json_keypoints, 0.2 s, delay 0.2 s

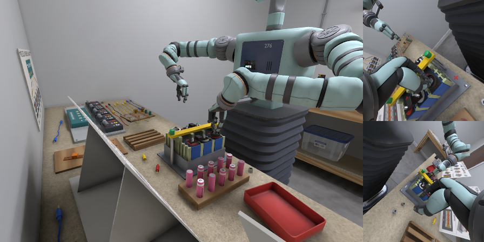R 349 -185 188, 0 0 -100, 1 100 0, 14, tips 12 21 104, 13 58 105, 5 37 63. L 363 54 128, 0 2 -100, 8 100 2, 1, tips 12 -30 104, 13 -50 105, 6 -37 57. Base. Camera 822 482 378, -54 -77 -34, -82 57 2
{"right": {"points": [348.8, -185.0, 307.7, 348.8, -202.3, 187.7, 348.9, -168.2, 187.6], "thumb": [12.1, 20.8, 104.2], "index": [13.1, 58.3, 105.0], "middle": [5.4, 36.8, 62.6]}, "left": {"points": [362.8, 52.2, 247.9, 363.8, 64.6, 128.1, 362.2, 43.9, 127.7], "thumb": [11.7, -30.2, 103.6], "index": [13.1, -50.4, 105.1], "middle": [5.6, -36.8, 57.1]}, "base": [0.0, 0.0, 0.000]}

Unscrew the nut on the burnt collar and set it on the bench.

{"right": {"points": [349.6, -185.2, 307.5, 349.5, -202.8, 187.5, 349.7, -168.4, 187.4], "thumb": [12.3, 21.1, 104.2], "index": [13.0, 58.2, 105.0], "middle": [5.3, 36.0, 62.2]}, "left": {"points": [362.6, 54.1, 247.4, 354.7, 61.6, 127.5, 369.6, 48.3, 127.3], "thumb": [14.6, -44.7, 98.3], "index": [16.0, -35.7, 99.1], "middle": [5.7, -36.9, 53.3]}, "base": [0.0, -0.1, 0.000]}
